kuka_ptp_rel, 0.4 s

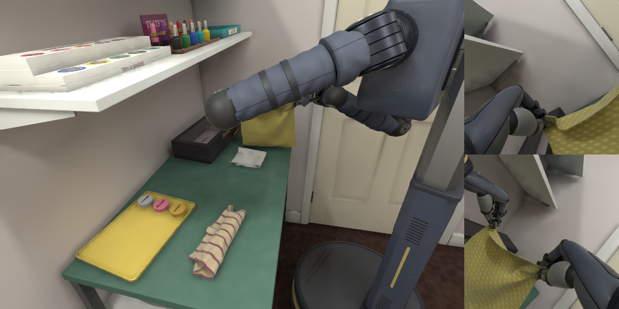R joints -1 4 -57 124 -72 -88 58, 417 -59 672, 59 -24 -77, 71 -29 64, 0, tips 14 45 125, 23 52 126, 3 50 126, -12 47 122, -28 49 109. L joints 61 45 -83 96 135 -3 -67, 593 45 672, 37 -52 -77, -45 62 -64, 0, tips 14 -38 126, 20 -50 125, 4 -49 125, -13 -47 122, -28 -49 110. Torso joints 785. Base. Camera -128 812 1021, 64 -59 -50, -70 -71 -6

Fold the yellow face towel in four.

R: PTP_REL {A1 0.43, A2 5.54, A3 3.90, A4 -0.33, A5 4.87, A6 2.83, A7 3.86}
L: PTP_REL {A1 -2.21, A2 -6.56, A3 1.63, A4 -6.53, A5 -1.40, A6 -0.34, A7 -1.10}
